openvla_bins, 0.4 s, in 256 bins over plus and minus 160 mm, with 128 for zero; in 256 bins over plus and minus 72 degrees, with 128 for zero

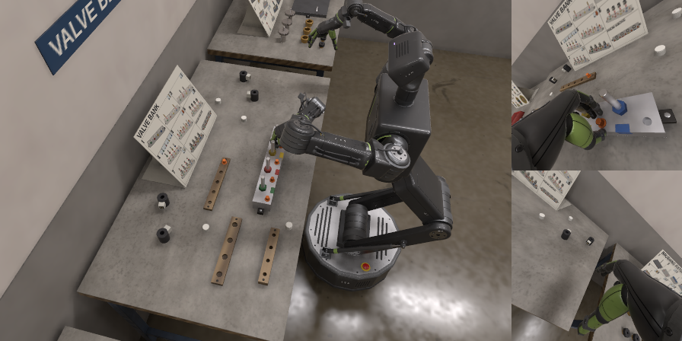R 309 -572 1684, 2 60 80, -97 -18 16, 96, tips 15 -12 123, 23 106 124, 6 106 125, -10 40 66, -21 39 60. L 110 -113 1521, -4 62 79, 97 -15 17, 26, tips 15 -28 124, 24 -67 125, 6 -69 125, -10 -40 61, -21 -39 55. Base. Camera 1212, -1 -61 -80

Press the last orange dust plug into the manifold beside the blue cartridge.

128 128 128 128 128 128 255 128 128 128 128 128 128 128 128 128 128 128 128 128 128 128 109 98 80 128 136 140 67 128 128 128 128 128 128 128 130 128 128 128 130 129 128 129 128 128 128
